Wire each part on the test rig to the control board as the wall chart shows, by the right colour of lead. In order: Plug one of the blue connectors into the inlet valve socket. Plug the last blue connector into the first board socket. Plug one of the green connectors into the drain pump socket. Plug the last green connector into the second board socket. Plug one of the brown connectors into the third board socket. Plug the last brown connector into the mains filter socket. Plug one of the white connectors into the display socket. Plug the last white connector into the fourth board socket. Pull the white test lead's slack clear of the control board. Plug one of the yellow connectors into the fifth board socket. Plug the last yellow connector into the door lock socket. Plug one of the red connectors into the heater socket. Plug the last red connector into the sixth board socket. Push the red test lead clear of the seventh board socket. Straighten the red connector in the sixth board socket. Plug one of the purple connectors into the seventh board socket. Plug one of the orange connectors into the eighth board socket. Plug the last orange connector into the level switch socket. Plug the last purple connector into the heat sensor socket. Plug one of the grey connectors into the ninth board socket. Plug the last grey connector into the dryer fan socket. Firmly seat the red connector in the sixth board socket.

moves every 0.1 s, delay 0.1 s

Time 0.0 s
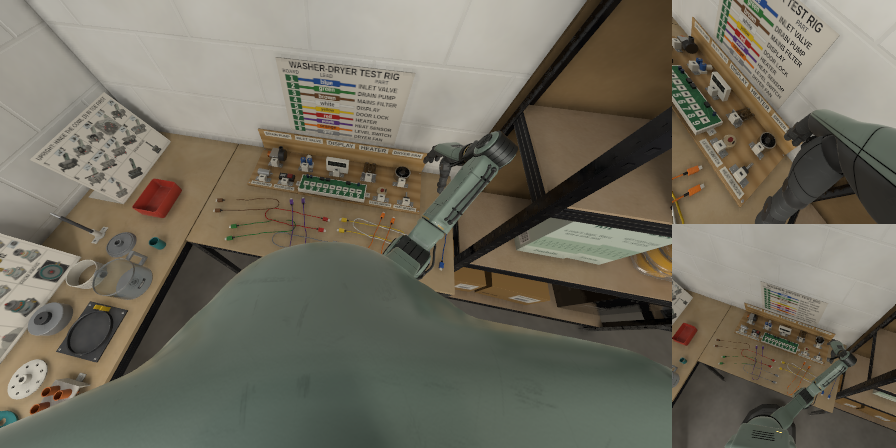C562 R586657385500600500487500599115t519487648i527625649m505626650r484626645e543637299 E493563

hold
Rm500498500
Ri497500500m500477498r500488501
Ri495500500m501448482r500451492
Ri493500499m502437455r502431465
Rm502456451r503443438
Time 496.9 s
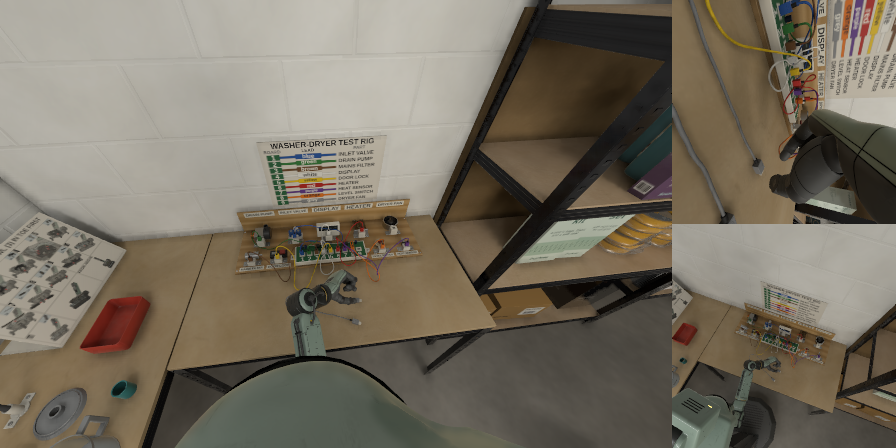C546 R514696352572569496507498600014t520533649i520580650m508553589r487548579e496667242 E483546

hold
R502508500
R503517500500499500500
R504520499
R503519499
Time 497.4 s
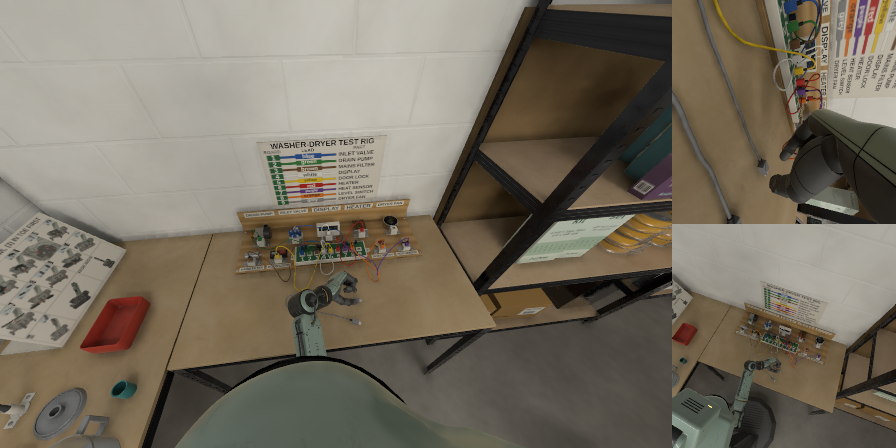C546 R515701352572569496507499600014t520533649i520580650m508553589r487548579e496667240 E483546

R502514500
R501509500
R501505500
hold
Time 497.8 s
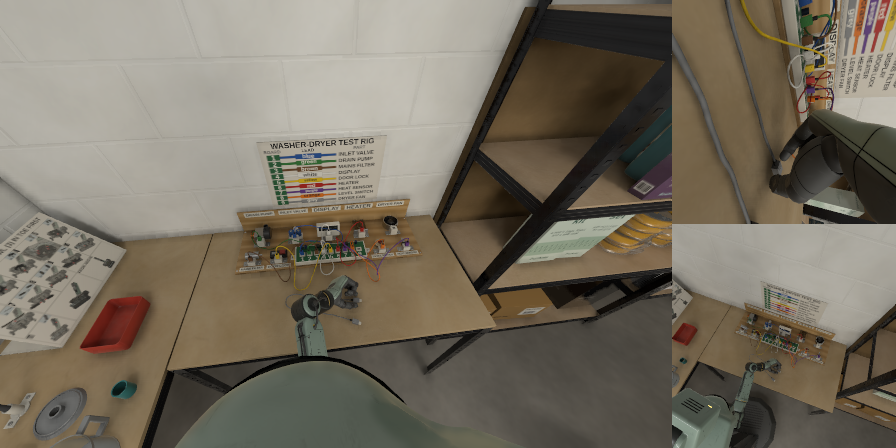C546 R516706352572569496507498600014t519533649i520580650m508553589r487548579e496667240 E483546

hold
Rt501502500i500497500
Rt501506499i501494499m500500499
Rt501512497i501488497m500500496r500500497
Rt502513497i502487497r500500496
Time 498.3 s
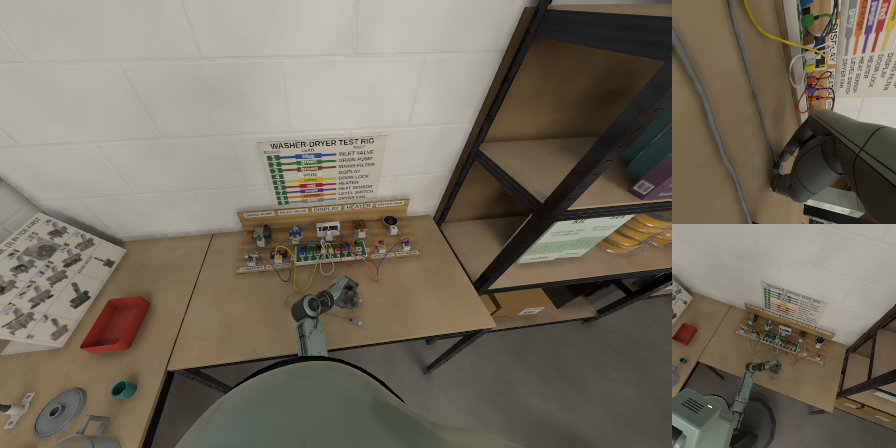C546 R516706352572569496507498600006t519539648i521574649m508553588r487548579e496667240 E483546

Rt501510497i501490497m500500496
Rt502516495i503484494m500500496r500500497
Rt502519493i503480492m500500496r500500497
Rt502520493i504480492m500500496r500500497
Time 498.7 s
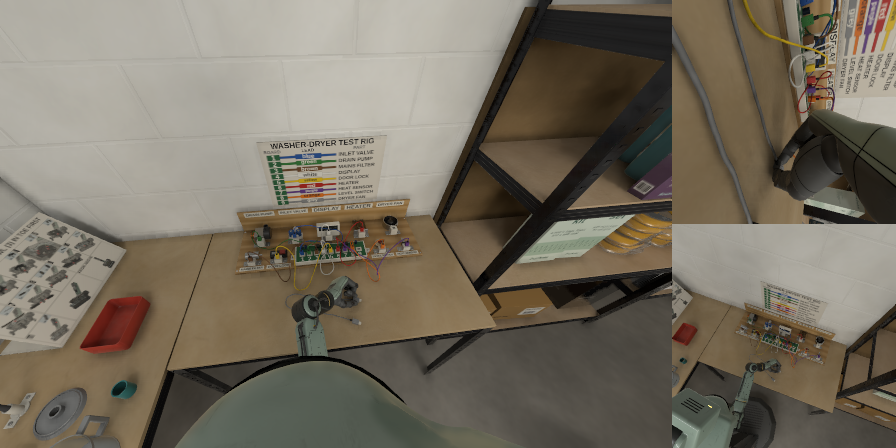C546 R516706352572569497507498600001t520542647i521571649m508553582r487548574e496667240 E483546

Rm500500496r500501497
Rr500501497
Ri503480492m500500497r500501497
R499500500
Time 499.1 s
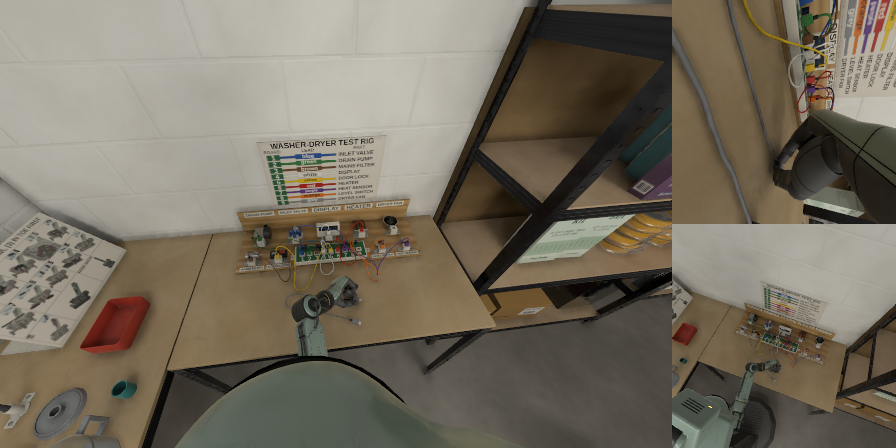C546 R516706352572569497507498600000t519543647i522571649m508553578r487550570e496667240 E483546

R501489500t503519493m500501498r500501498
R504475500501501501500
R512465502507506507500t503513496i502486495m500501499r500501498
R520462505513512513500t503514496i502484495r500501499
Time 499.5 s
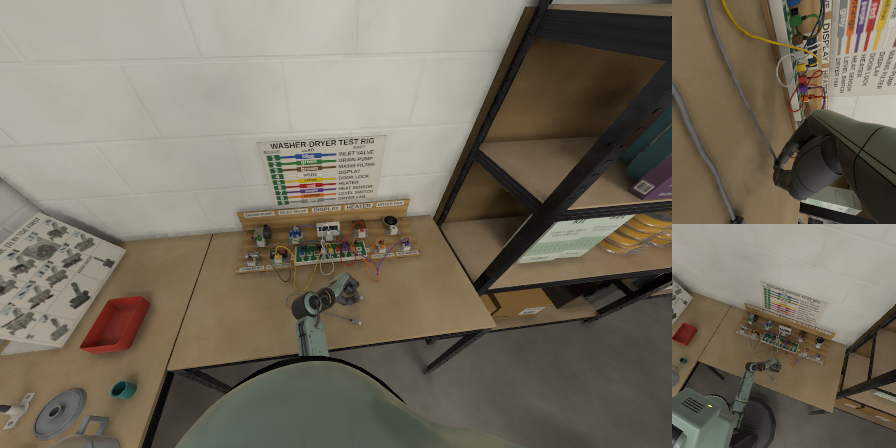C546 R519697352569573497510494599001t519542647i522572649m508554576r487551568e496667240 E483546

R523469508517517518500t503517494i502482493
R522479511519519520500t503520493i503480492
R520486513521520521500t503518494i503482494
R516489516521520521500t503520493i503480493
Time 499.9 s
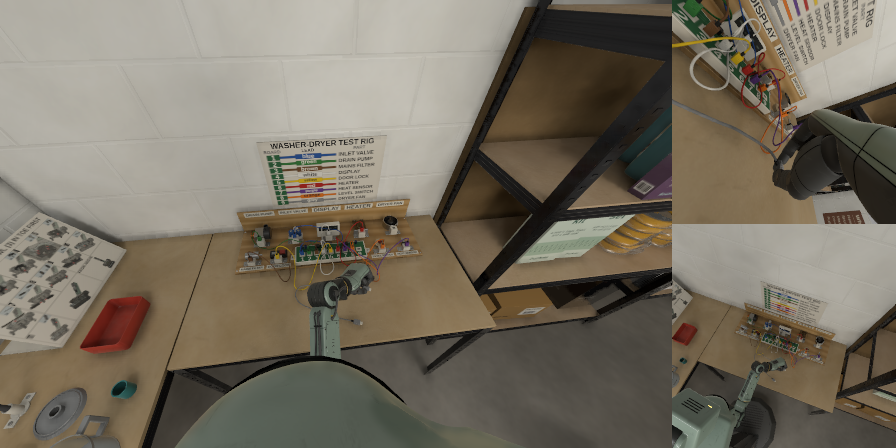C546 R527687357543590505542475587001t520542647i523571649m508554576r487551567e495667243 E483546

R513492518521520520500i502480492
R511493521521520520500t503522492i503478491
R508493523521520521500
R504494525521520521500
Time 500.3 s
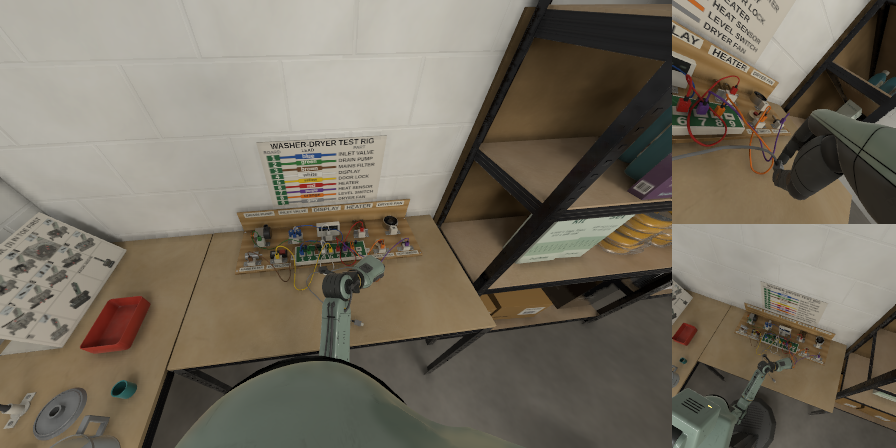C546 R531684367517595526574471560001t519542647i521571649m508554576r487551567e496667250 E483546

R501494528521520520500
R498494531521519520500
R495495535520519521500
R492497537520519520500
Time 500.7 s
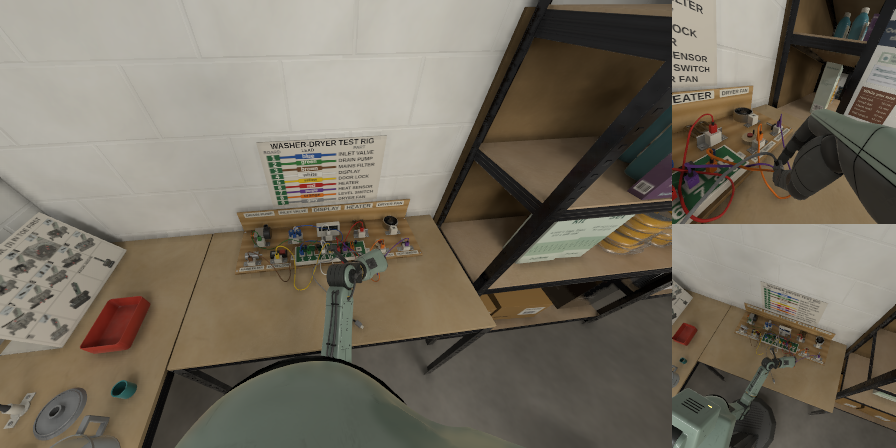C546 R529681382499585552595485527001t519542647i521571649m508554576r487551567e496666259 E483546

R491500535517517517500
R492503531513513513500
R494505522508506507500
R497506513
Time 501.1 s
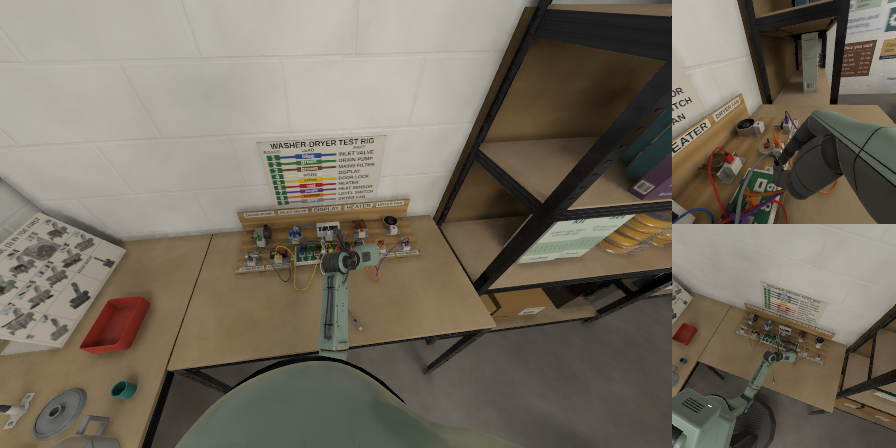C546 R526682396495573569600501507001t519542647i521571649m508554576r487551567e496664268 E483546

R499503505
R500500501500500500500t504515495i503485495
Rt503508498i501492498
hold
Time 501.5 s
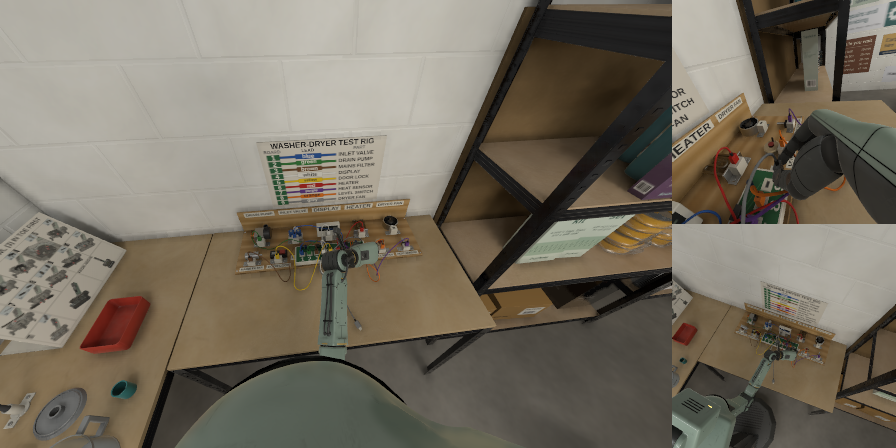C546 R525683398495572569600501507002t520542648i522571649m508554576r487551567e496664269 E483546

hold
hold
hold
R499501505500501500500
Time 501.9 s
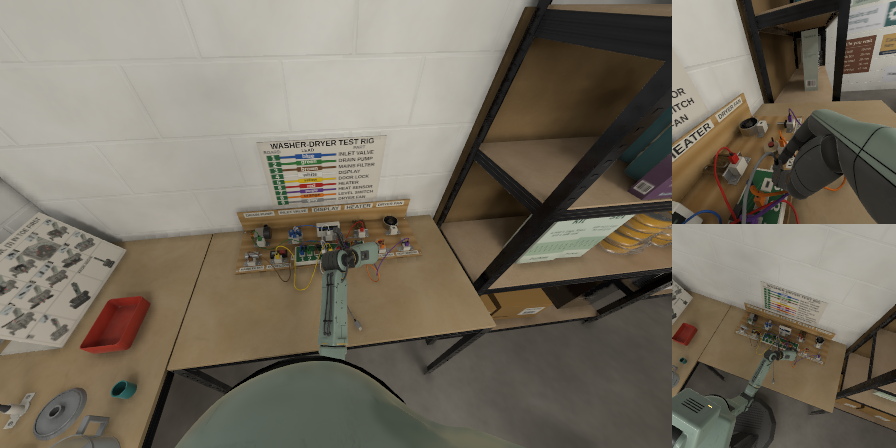C546 R525683398495572569600501507003t520541648i521572650m508554576r487551567e496664269 E483546

R498502512
R497504516501502500500
R498507516
R498512513501502499500
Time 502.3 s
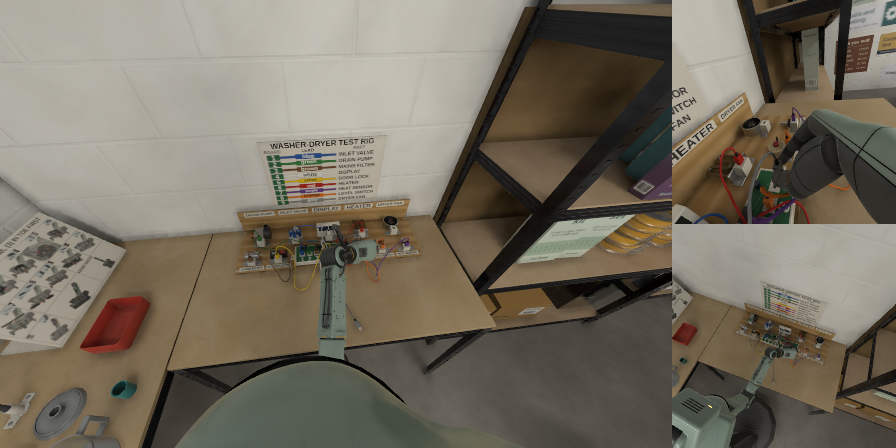C546 R525685404496572570600501504003t520541648i521572650m508554576r487551567e495662275 E483546

R499515509t502511497i502489496
R499515504t502513496i502486495
R500512502t500509497i501490497
R500509501
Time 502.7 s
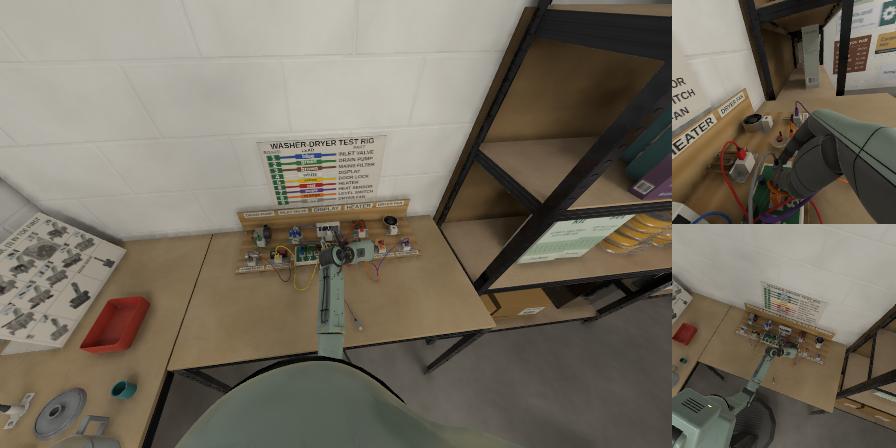C546 R524691407498571570600500503002t520541648i521571649m508554576r487551567e495662277 E483546

R500506500
R500504500
R500504500
R500505500
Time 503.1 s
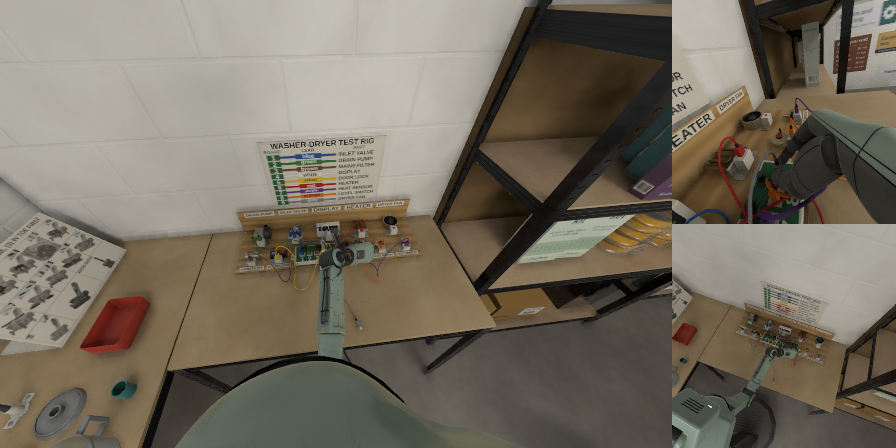C546 R524693407498571570600500503002t519542648i521572650m508554576r487551567e495662277 E483546

R500506500
R499506500t501511497i502488496
R499505500t502514496i503485495
R499505500t502516495i503482494
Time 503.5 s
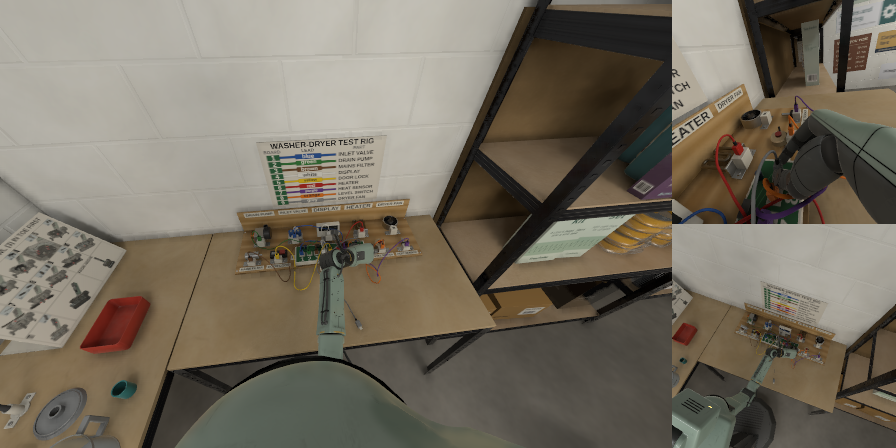C546 R524695407498571570600500503001t520543647i522572650m508554576r487551567e495662277 E483546

R499506501t502518494i503480493
Rt502520493i503478491
Rt502521492i504476490
Ri504476491
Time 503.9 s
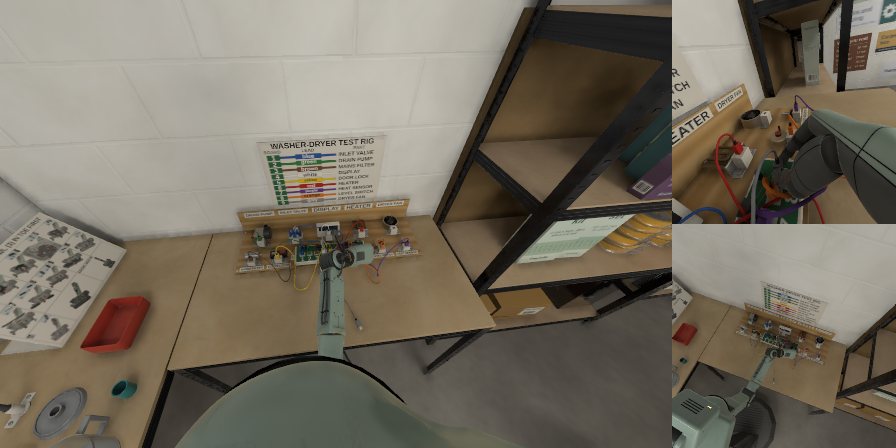C545 R524695407498571571600500503001t520543647i521572650m508554576r487551567e495662277 E483546

Ri504477491
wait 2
R498504501498499496500
R497504502496498492500
R498505502497497494500
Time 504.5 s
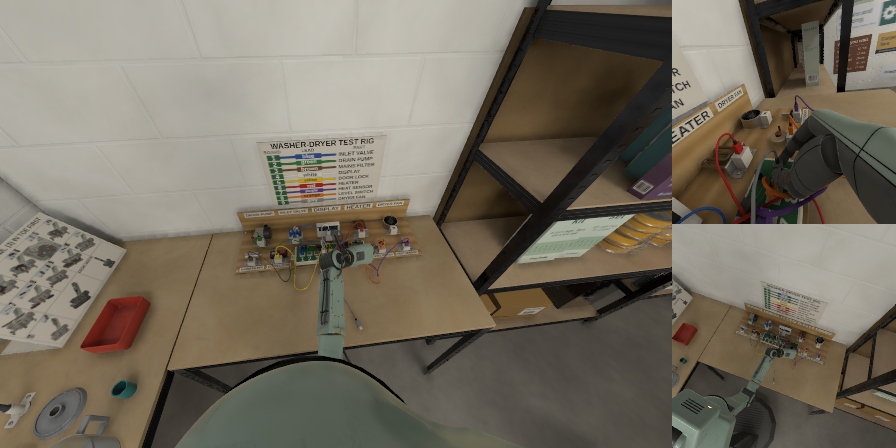C545 R524695407500572569600496504000t520544647i521572650m508554576r487551567e494662277 E483546

R499507502499496498500
R499509501499495500500
R500511501499495500500
R500512501499496500500
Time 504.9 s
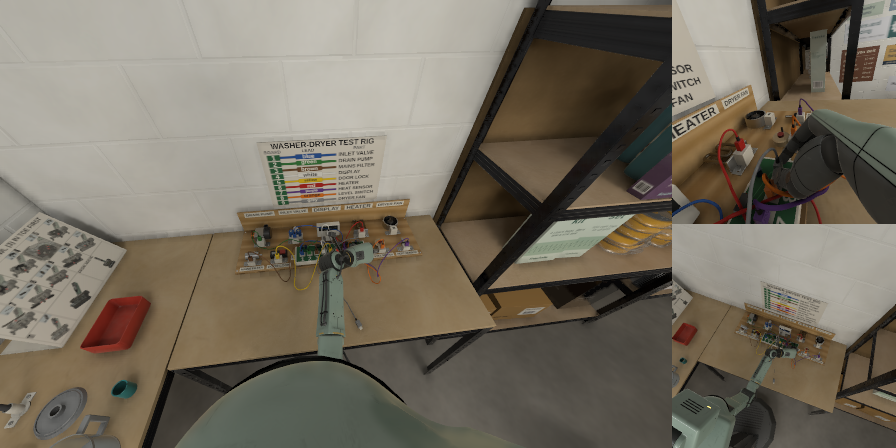C545 R524696407498573569599493511000t521544647i521572650m508554576r487551567e495662276 E483546

R500513501499496500500
R499514501
R499512502
R499511501
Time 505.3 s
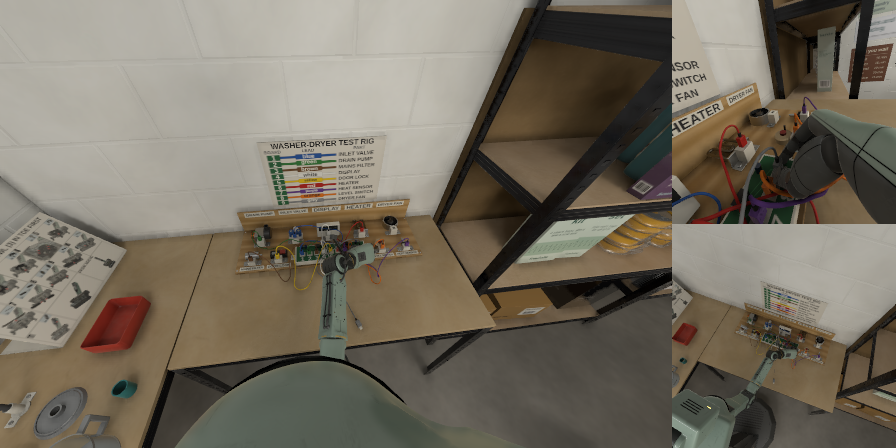C545 R524697408495572569599492515000t522544647i521572650m508554576r487551567e496662275 E483546

R499510501
R499507501
R499503501
R499500501
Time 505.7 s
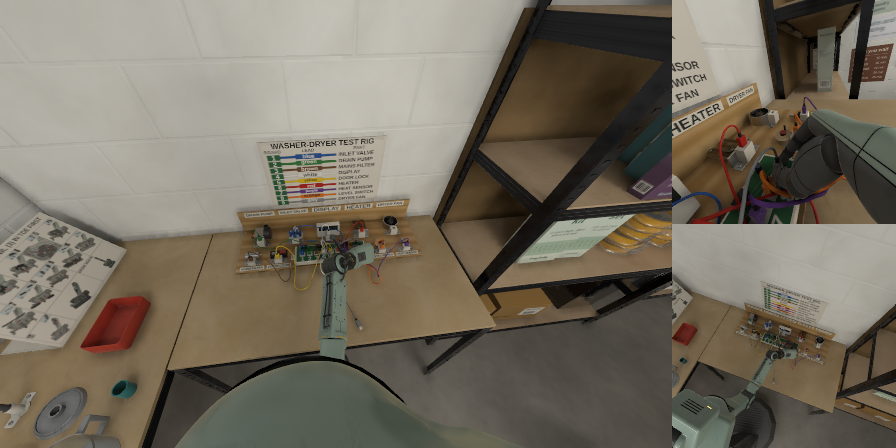C545 R524697407495573568599493515000t521544647i521572650m508554576r487551567e496662275 E483546

R499499500
R499499500
Rt501518494i504479492
R499499500t501516495i503481494
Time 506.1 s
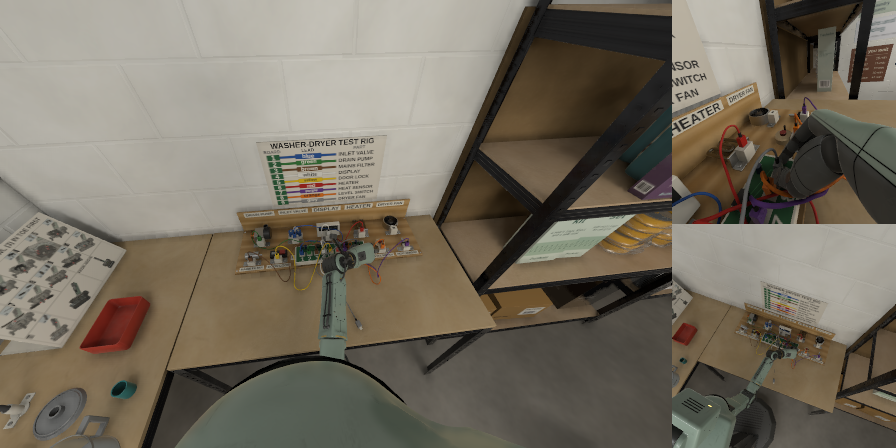C546 R524696407495573568599493515001t521543647i521572650m508554576r487551567e496662274 E483546

Rt501518494i503479493
Rt502521492i504477491
Rt502519494i504478492
Rt502522492i505475490
R500502500
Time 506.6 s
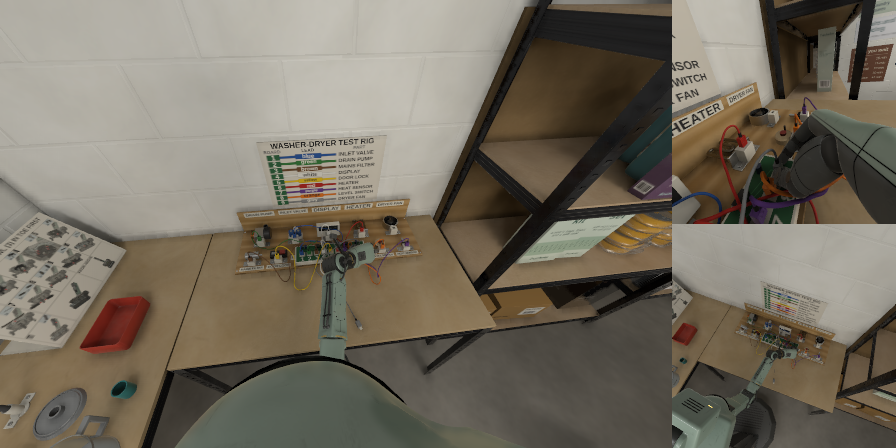C546 R524696407495573568599493515001t520544648i522572650m508554576r487551567e496662274 E483546

R500504501
R499504501t500516494i499480492m500499503r500499503
Rt499504498i497492497m500498508r500499506
R500503501499498500500t498494501i499502500m500499508r500500509
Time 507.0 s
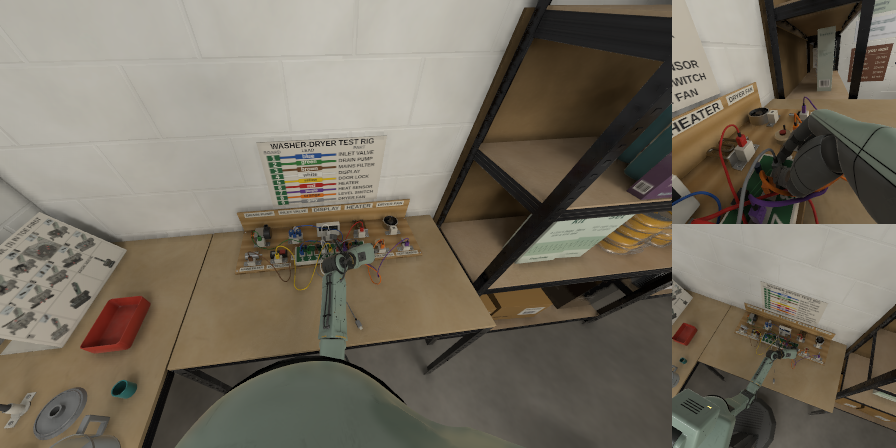C545 R524697407495573568599493515000t521544648i522573650m508553578r487551569e496662275 E483546

R501504500499497500500t499492501i500503500m500500506r500499507
R502502500500497499500t498492501i499503500r500499506
R502501500500497499500t498491502m500500503r500498504
R501500500500498500500r500499502
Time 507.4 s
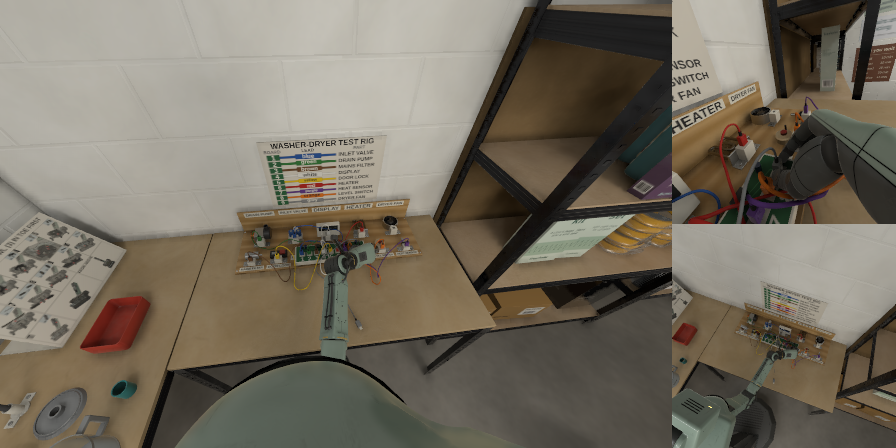C546 R525697407493573568598492519005t520540648i521576650m508553585r487549578e496663273 E483546

Rt498492502m500500503
Ri500499500m500500503
Rt498492501
R499500498
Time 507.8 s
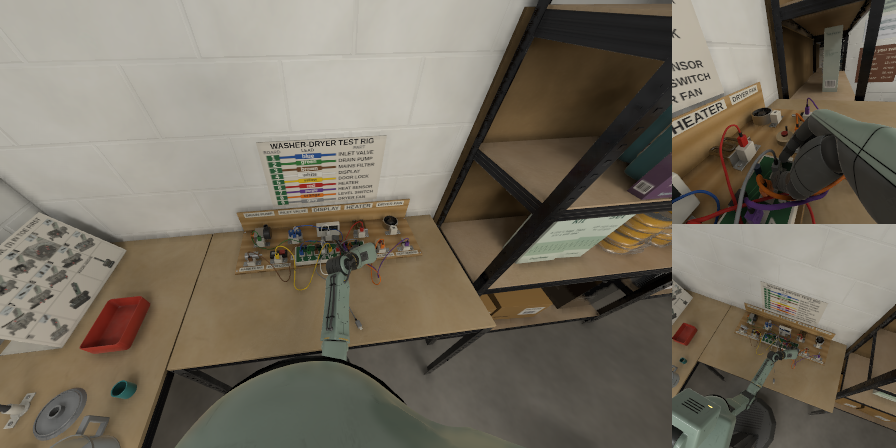C546 R525697407492573568598493520007t520538649i521576650m508552589r487548580e496663273 E483546

R499491492
R499482482499499500500t498492501
R498475469496499498500
R499472459493500496500t500498500
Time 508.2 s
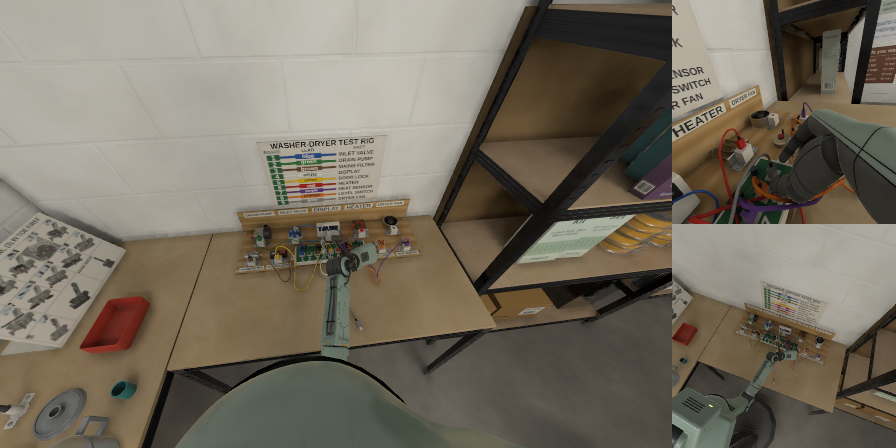C546 R525690399492575566598492521014t518531649i521576650m508552589r487548580e496664267 E483546

R498476453489499494500t501501500
R497483449485498493500t501502500i499502500
R496490447482498493500t501501499i499504500
R496495446481498494500t501501499
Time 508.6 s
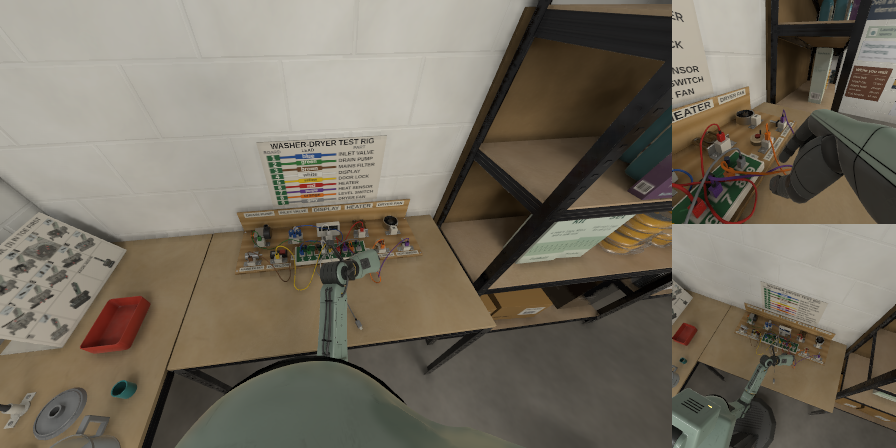C546 R524682376499587549596487525014t519532649i520578650m508552590r487548580e495666256 E483546

R496498446480497494500
R496502447479496495500
R496506447479495496500
R496510447478495497500
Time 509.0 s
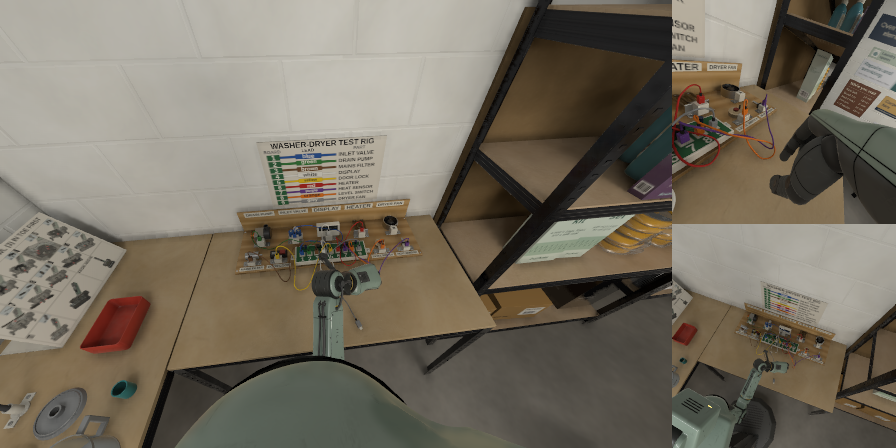C546 R522683352504597523593488534014t520532648i520579650m508552590r487548580e495667246 E483546

R496515449478495498500
R496520453479494499500
R497524464482495500500
R498525475486496500500
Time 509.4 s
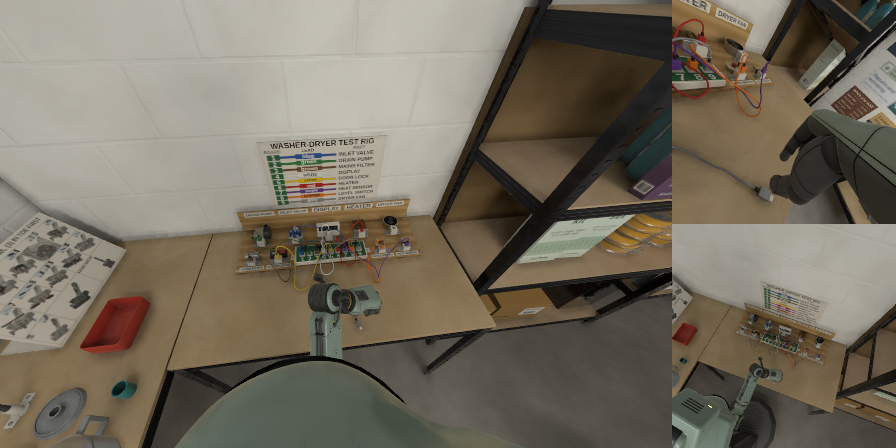C546 R521691331506600494590497544015t520532648i520579650m508552590r487548580e495667238 E483546

R499520487492498500500
R499514494
R500507498
hold
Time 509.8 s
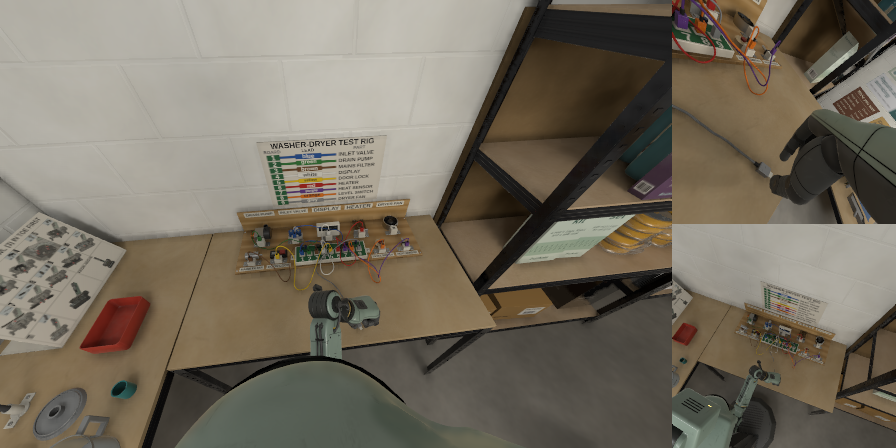C546 R520697327506599488589500545015t520532648i520579650m508552590r487548580e496667234 E483546

hold
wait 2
R498506504
R496512508
R496515507
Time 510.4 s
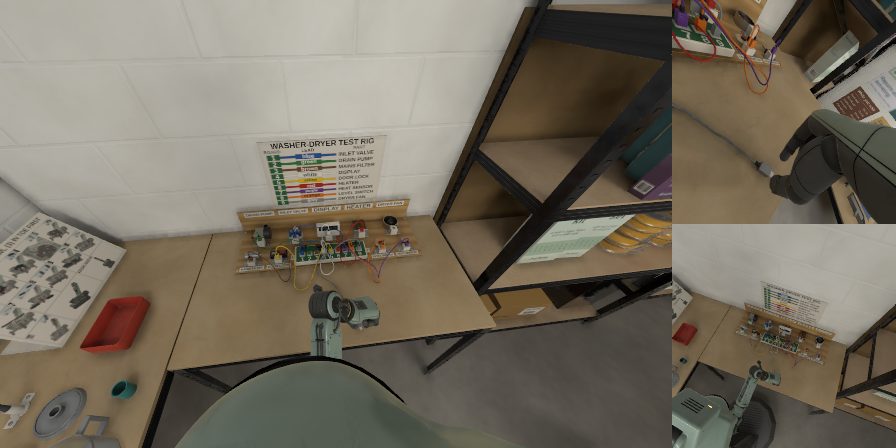C546 R520699328506599487589500545015t520532648i520579650m508552590r487548580e496667236 E483546

R498514504
R499511501
R500507500
R500504500
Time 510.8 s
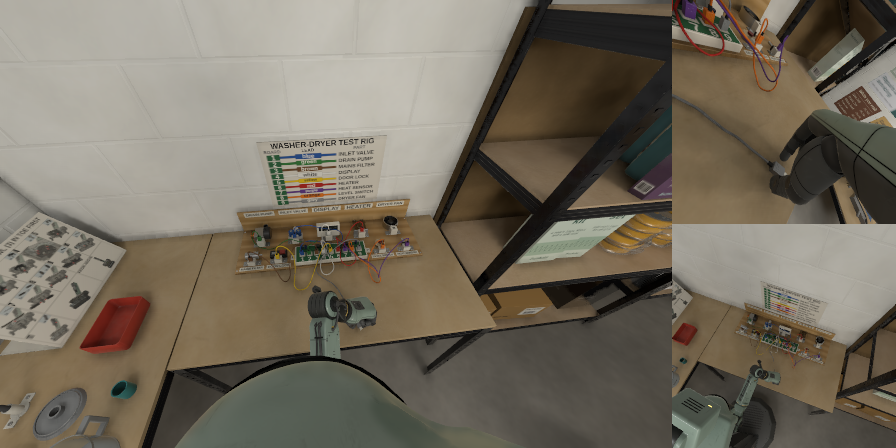C546 R519705329506599487589500545015t520532648i520579650m508552590r487548580e496667235 E483546

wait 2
Rt500501500i500498500
Rt500502500
Rt500506499i501494499m500500498r500500498
Rt501510498i502490497m500499496r500500496
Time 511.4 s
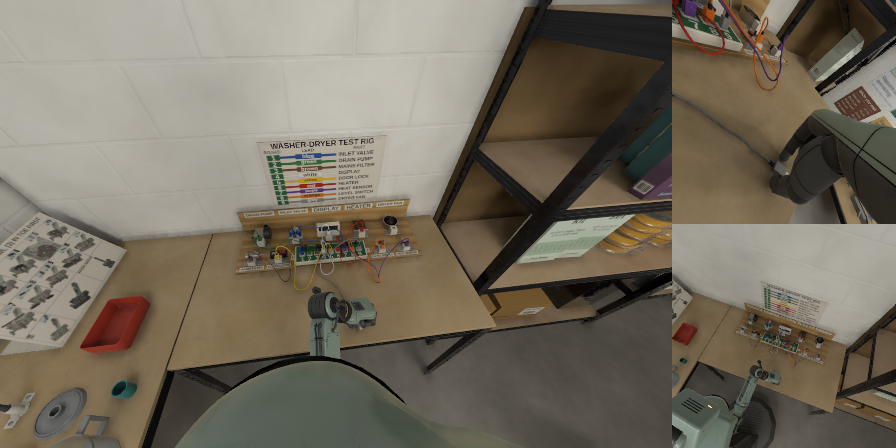C546 R519705330507599488589500545013t520534648i520578650m508552590r487548580e496667235 E483546

Rt500506499i501493498
Rt501505499i501494499m500500496r500500496
Rt500505499m500500496r500500497
Ri501494499m500500496r500500497
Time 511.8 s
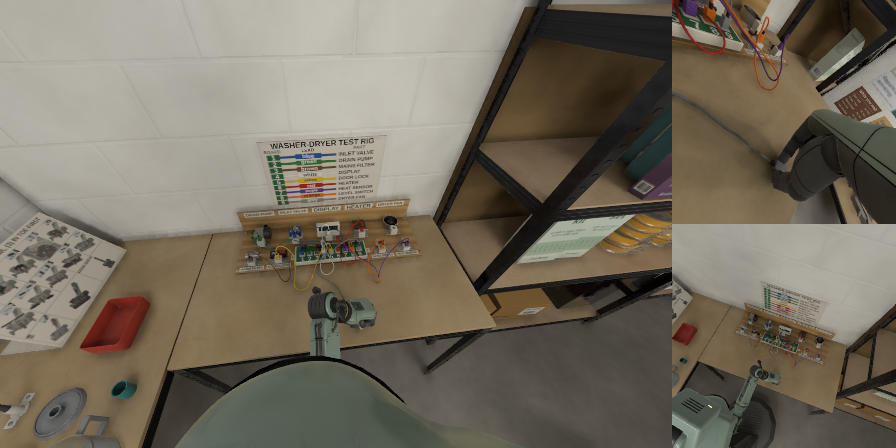C546 R519705330506599488589500545003t520540647i522572649m508552584r487549575e496667235 E483546

Rt501506498i501494498m500500496r500501497
Rt501507498i501493498m500500496r500501497
Rm500500496r500501497
R500500500m500501497r500501497
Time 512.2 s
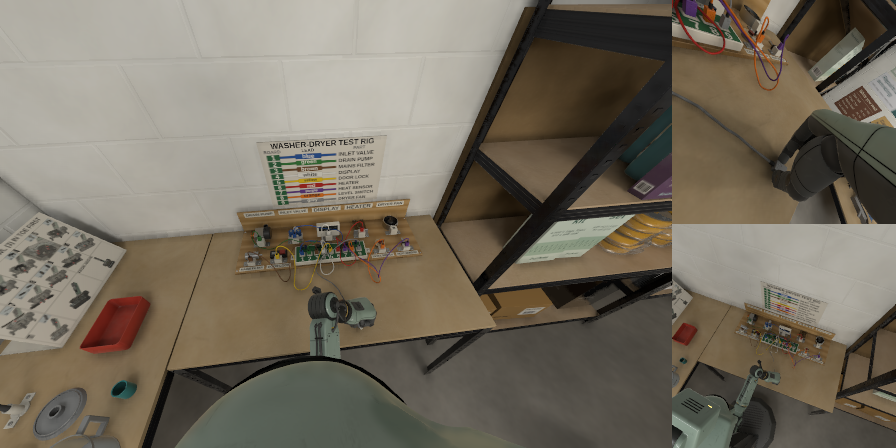C546 R519705330506599488589500545002t520540647i522571649m508552579r487550571e496667235 E483546

R501494501500496500500m500501498
R502489503500491500500m500501498r500501498
R503489506500482500500
R504492509500474500500
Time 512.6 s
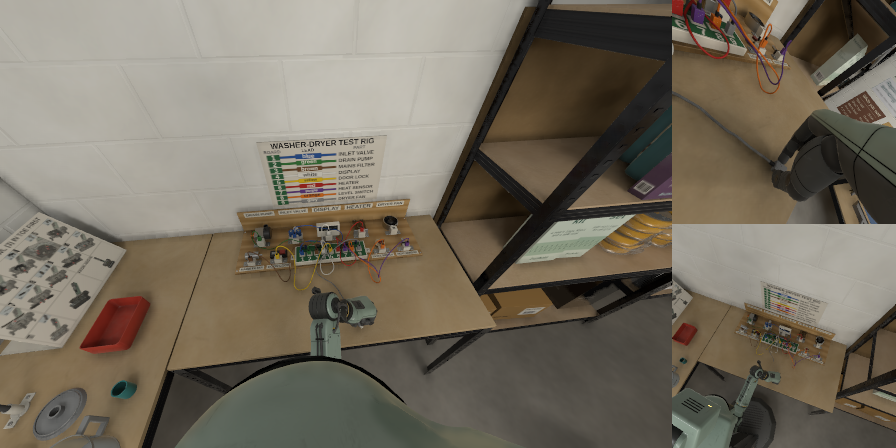C546 R520702331508599488584500554003t520540647i522571649m508553576r487551568e495667233 E483546

R505495510500471500500
R505497510501470500500
R505499510501470500500
R505501510501470500500
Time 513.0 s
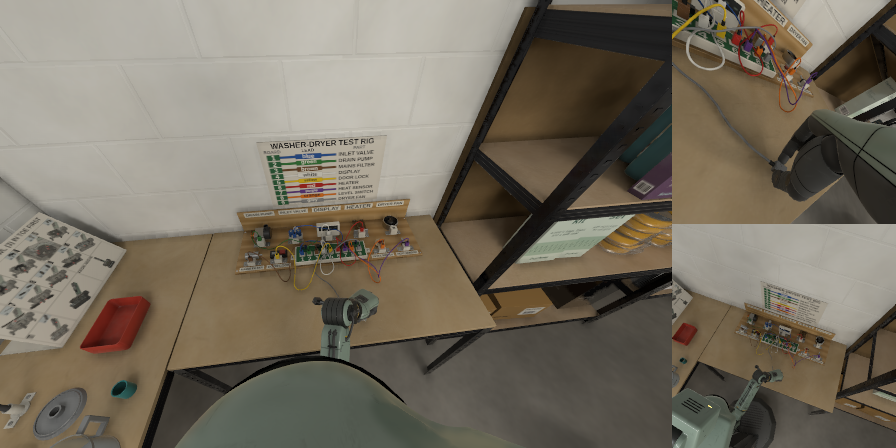C546 R522701335512599492553501585003t520540647i522571649m508553576r487551567e493666229 E483546

R505503510501471501500
R505506509501473501500
R504509507501481500500
R503511504501490500500
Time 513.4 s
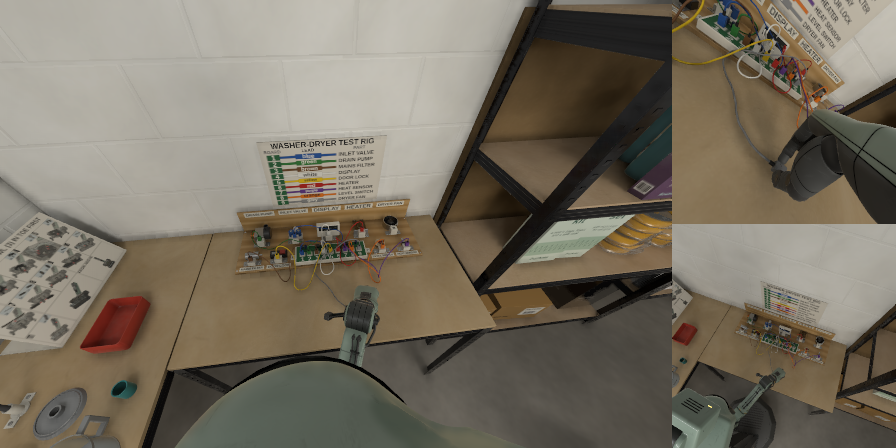C546 R524702339514599498514500599003t520540647i522571649m508553576r487551567e491666231 E483546

R501509501500495500500
hold
hold
Rt501506499i501495499m500501500r500501500
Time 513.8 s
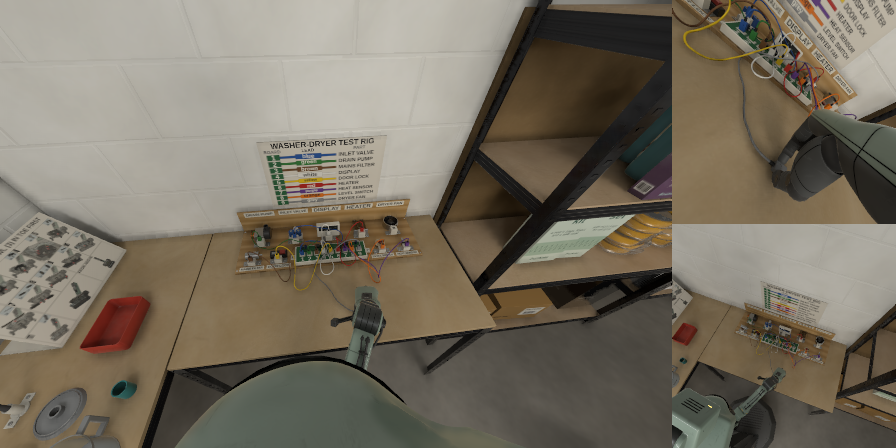C546 R524705340514599499507500600003t520540647i522571649m508553576r487551567e491666231 E483546

Rt500502500i500498500
Rt500499500i500500499m500499500r500499500
Ri500500499m500499500r500499500
Rt500499500i500501500
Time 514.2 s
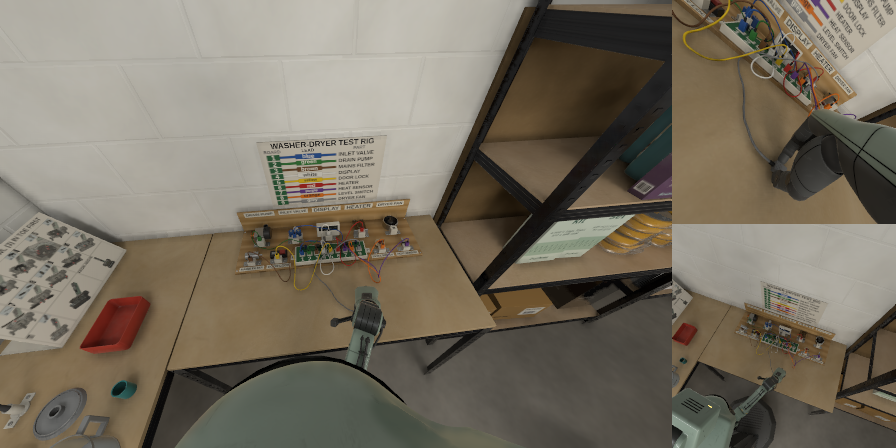C546 R524705340514599499507500600005t520539648i522572649m509553576r487551567e491666231 E483546

hold
Rt500499500i500501500
R500491500
R499480500500501499500
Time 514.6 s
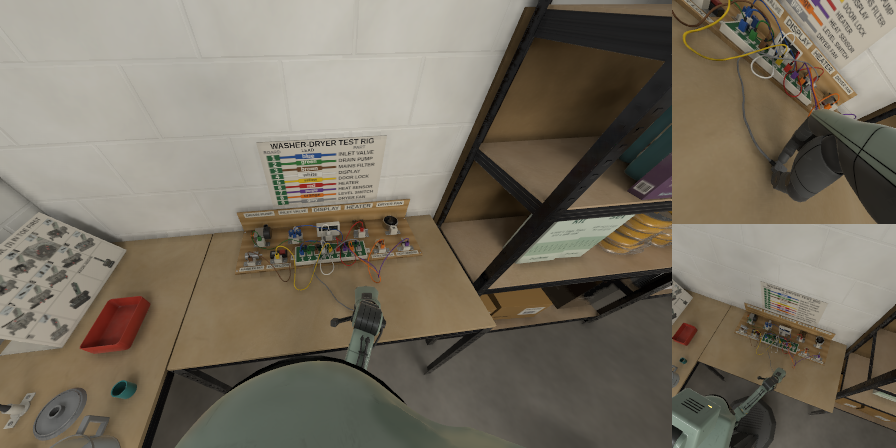C546 R524705340514599499507500600006t520538648i522573649m509553576r487551567e491666232 E483546

R498473502498505494500t500499500i499502500m500500502r500499502
R496471503496509488500t500498501i499503501m500499507r500499506
R495472504495511484500t500497501i499503501m500499510r500497508
R495479504494513483500i500503501r500499507
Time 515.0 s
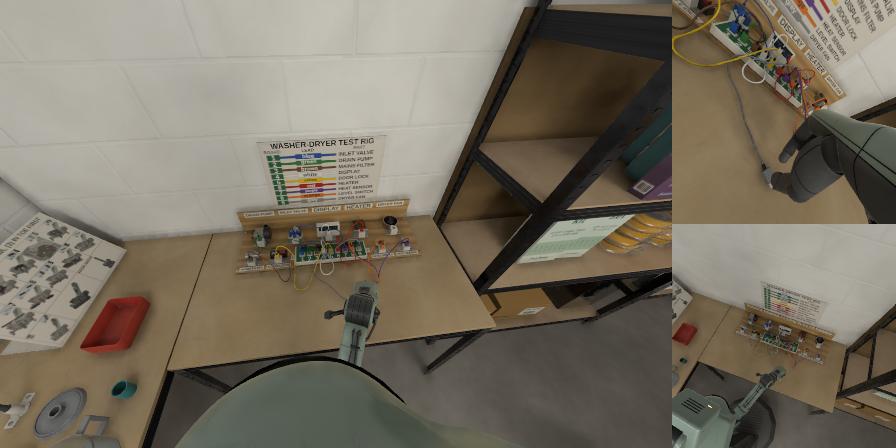C546 R524693341526596494517502599009t520536648i521576650m509552580r487549571e494667236 E483546

R495486504494513482500m499501505r500500506
R495492504494514481500t500498500i500502500m499500503
R494498505493515480500t500498500i499502500m500500503
R494504505493515479500r500500501
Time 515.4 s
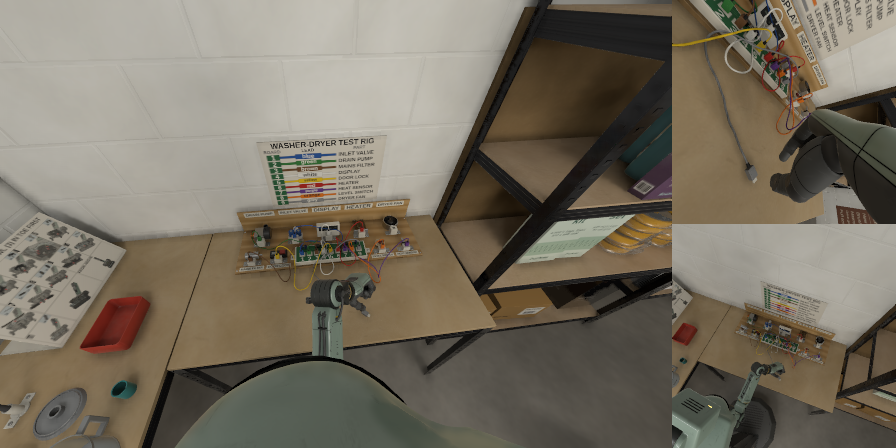C546 R523687341548585478538502593012t520534649i521579650m508552587r487549579e495667247 E483546

R495513505494513482500
R497521504495510486500m500501501
R498520502497506492500
R499515500
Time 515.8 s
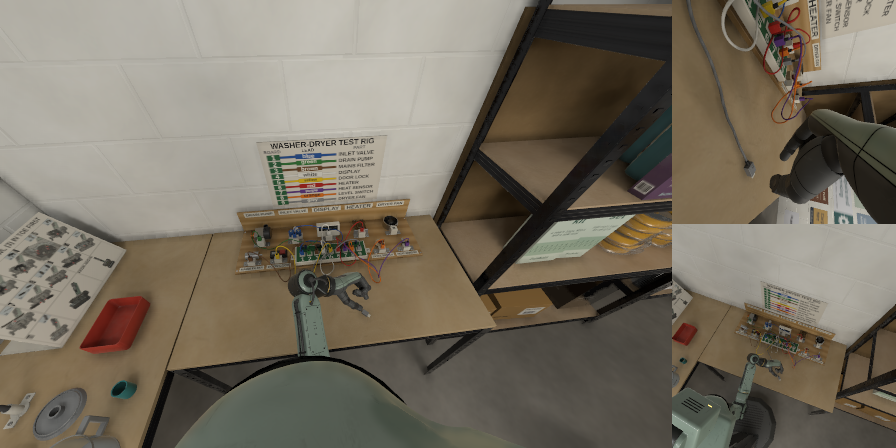C546 R522693342562569462554498584014t520533649i520580650m508552589r487549579e492666255 E483546

R500508499
hold
hold
hold
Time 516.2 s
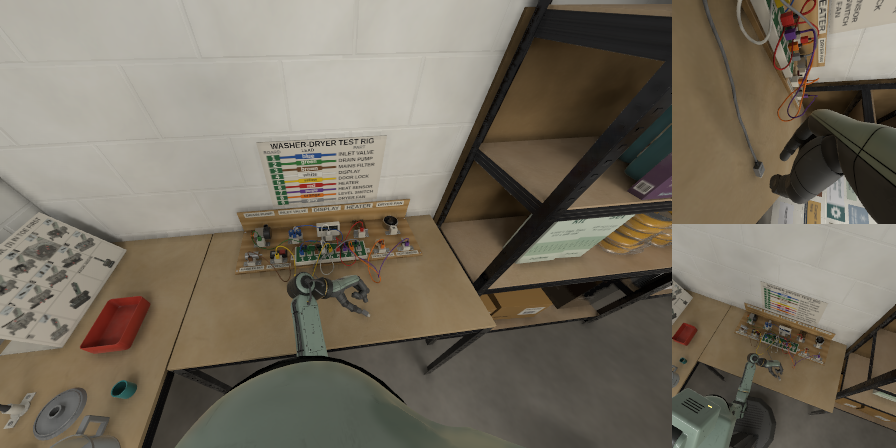C546 R521696342562568461555498584014t520533649i520580650m508553589r487549579e492666255 E483546

hold
R503508499500502500500
R506516497500505500500
R507519496500504500500
R505519496500502500500
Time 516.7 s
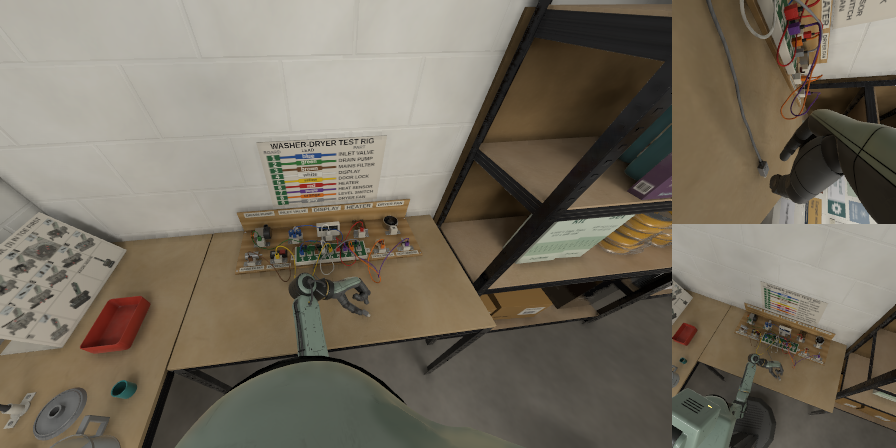C546 R523700341560568458558498581014t520533649i520580650m508553589r487549579e493666255 E483546

R503515497
R502509499
R501505499
hold
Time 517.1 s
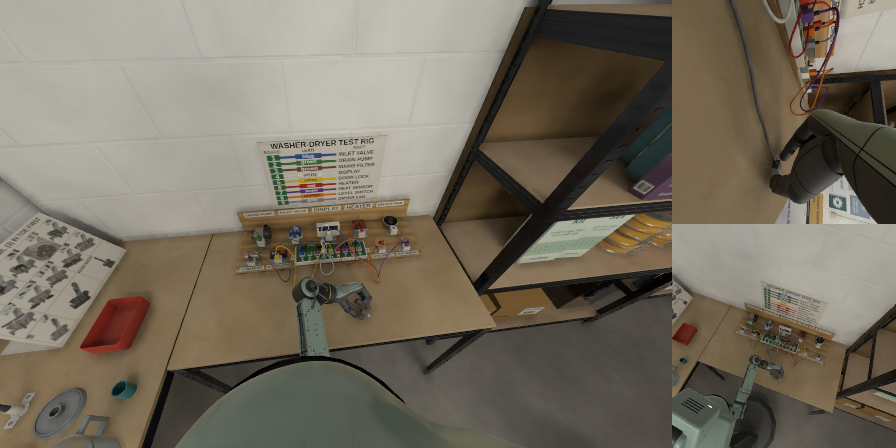C546 R524706340560568458559498581014t519533649i520580650m508553589r487549579e493667254 E483546

Rt501499500
Rt501501500i500498500
Rt501509498i501491498m500500498r500500499
Rt502517496i503483495m500499496r500500496
Rt503520494i504479493
